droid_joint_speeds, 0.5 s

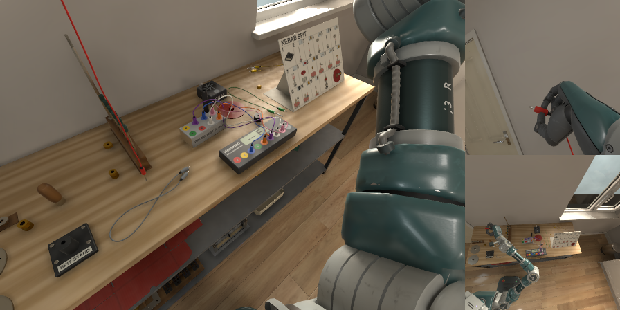R joints 126 42 -91 91 87 -24 85, 599 20 663, 26 91 -32, 89 -9 46, 2, tips 18 34 106, 19 56 108, 7 45 62, -11 43 56, -22 42 51. Torso joints 642. Base. Camera 121 -43 600, 56 -33 -76, -51 -86 0

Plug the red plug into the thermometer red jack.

[-0.05, 0.06, -0.01, 0.09, -0.13, 0.04, 0.10, 1.00, 0.000, 0.000, 0.000, 0.000, 0.000, 0.000, 0.000, 0.000, 0.000, 0.000, 0.000, 0.000, 0.000, 0.000, 0.000, 0.000, 0.000, 0.000, 0.000]
